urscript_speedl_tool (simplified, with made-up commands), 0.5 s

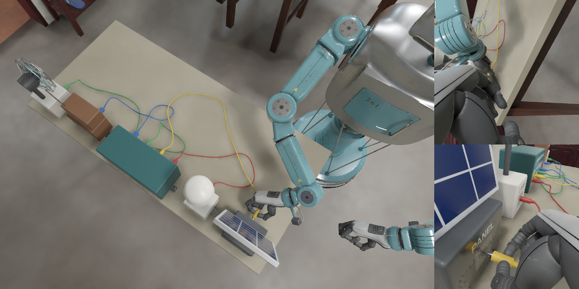R 147 1052 119, -31 83 -47, -84 0 54, 2, tips 18 34 106, 19 56 108, 6 45 62. L 430 975 27, -26 89 -37, 82 0 -58, 12, tips 17 -28 106, 17 -66 107, 6 -43 74. Base. Camera 1841, 1 94 34, 100 -1 0

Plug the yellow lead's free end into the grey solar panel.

right: speedl(in_tool([0.006, 0.002, 0.006, -0.05, -0.01, 0.09]), a=5)
right: rq_move(255)
right: set_thumb([0.000, 0.000, 0.000])
right: set_index([0.000, 0.000, 0.000])
right: set_middle([0.000, 0.000, 0.000])
left: speedl(in_tool([0.000, 0.000, 0.000, 0.00, 0.00, 0.00]), a=5)
left: rq_move(222)
left: set_thumb([0.000, 0.000, 0.000])
left: set_index([0.000, 0.000, 0.000])
left: set_middle([0.000, 0.000, 0.000])
set_base([0.000, 0.000, 0.000])
